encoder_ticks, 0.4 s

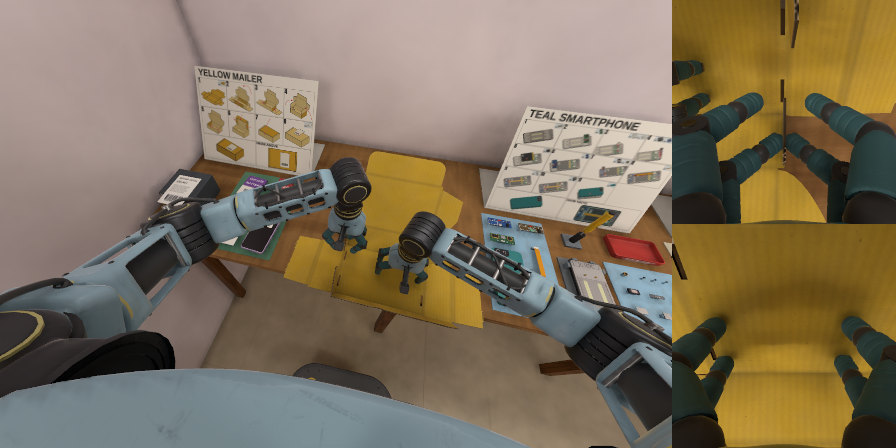R joints 44 32 -72 102 44 -86 -23, 435 -88 16, 13 -1 -99, 4 100 0, 90, tips 19 -53 131, 19 53 131, -19 53 131, -19 -53 131. L joints 53 23 -68 94 56 -97 -30, 454 64 77, 0 0 -100, 4 100 0, 32, tips 18 24 131, 19 -24 131, -19 -7 128, -19 8 128. Torso joints 742. Base. Head 12 55. Camera 129 24 629, 56 11 -82, 21 -98 0
2548,2407,1233,3209,2549,1068,1782,90,19,-53,131,19,53,131,-19,53,131,-19,-53,131,2649,2304,1275,3120,2681,943,1708,32,18,24,131,19,-24,131,-19,-7,128,-19,8,128,742,0,0,2048,2184,2673

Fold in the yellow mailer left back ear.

2538,2410,1223,3203,2532,1087,1783,97,19,-55,131,19,58,131,-19,53,132,-19,-53,131,2618,2338,1247,3194,2669,955,1756,32,18,24,131,19,-25,131,-19,3,123,-19,-1,124,741,0,0,2048,2184,2673
